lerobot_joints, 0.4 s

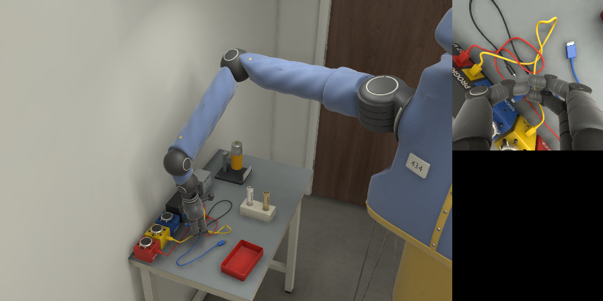R joints 73 84 -103 107 -76 -14 41, 431 -701 45, -20 -15 -97, 29 94 -20, 0, tips 0 -8 158, 15 9 159, -15 7 160. Torso joints 828. Base. Camera 1133 431 1243, -50 -67 -54, -79 61 -2
{"j1.pos": 73.1, "j2.pos": 84.4, "j3.pos": -102.7, "j4.pos": 107.0, "j5.pos": -76.1, "j6.pos": -14.0, "j7.pos": 41.4, "grip.pos": 0, "thumb_x.pos": 0.0, "thumb_y.pos": -8.3, "thumb_z.pos": 157.9, "index_x.pos": 15.2, "index_y.pos": 9.5, "index_z.pos": 158.7, "middle_x.pos": -15.2, "middle_y.pos": 7.0, "middle_z.pos": 159.7, "t1.pos": 828.5, "forward.pos": 0.0, "left.pos": 0.0, "turn_left.pos": 0.0}

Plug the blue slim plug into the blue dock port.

{"j1.pos": 73.0, "j2.pos": 83.7, "j3.pos": -102.2, "j4.pos": 103.9, "j5.pos": -76.0, "j6.pos": -13.2, "j7.pos": 39.2, "grip.pos": 0, "thumb_x.pos": 0.0, "thumb_y.pos": -6.8, "thumb_z.pos": 156.5, "index_x.pos": 15.2, "index_y.pos": 9.5, "index_z.pos": 158.6, "middle_x.pos": -15.2, "middle_y.pos": 4.3, "middle_z.pos": 158.2, "t1.pos": 828.5, "forward.pos": 0.0, "left.pos": 0.0, "turn_left.pos": 0.0}
